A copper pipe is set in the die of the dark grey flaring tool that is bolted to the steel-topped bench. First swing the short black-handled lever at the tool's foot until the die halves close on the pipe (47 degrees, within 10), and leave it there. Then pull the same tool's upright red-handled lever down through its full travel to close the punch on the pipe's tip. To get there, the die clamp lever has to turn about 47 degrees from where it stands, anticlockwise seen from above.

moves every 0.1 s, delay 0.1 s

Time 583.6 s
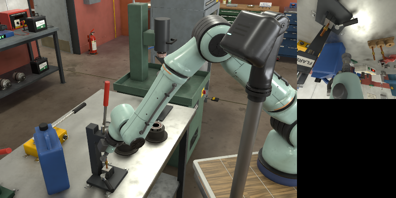C528 R458658439456590506539525411040e543545421

R491451514504501500500
R491451514504501501500
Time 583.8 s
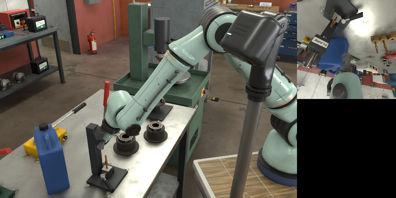C528 R456647442457590509538527412040e548540425

R492451515505502501500
R492451515505502501500
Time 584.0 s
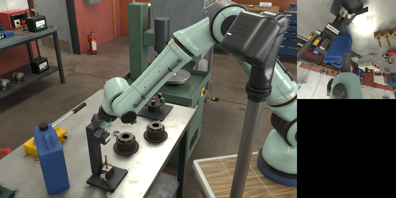C528 R454636445457589512537530412040e551537427

R493451515504501501500
R494452515504501500500
